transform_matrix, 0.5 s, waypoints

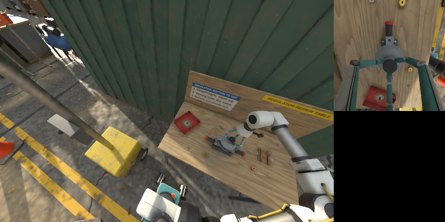R 575 -275 169, -1 0 -100, -84 55 1, 34, tips 0 -21 198, 20 13 199, -21 13 199. Base. Camera 120 21 943, 52 25 -82, 42 -91 -1
matrix: -0.549 -0.836 -0.006 0.575 -0.836 0.549 0.003 -0.275 0.001 0.007 -1.000 0.169; gripper: 0.034; thumb: 0.000 -0.021 0.198; index: 0.020 0.013 0.199; middle: -0.021 0.013 0.199
base: 0.000 0.000 0.000

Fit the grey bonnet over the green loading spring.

matrix: -0.542 -0.841 -0.004 0.575 -0.841 0.542 0.003 -0.274 0.000 0.005 -1.000 0.156; gripper: 0.019; thumb: 0.000 -0.004 0.193; index: -0.007 0.000 0.189; middle: 0.007 0.000 0.189
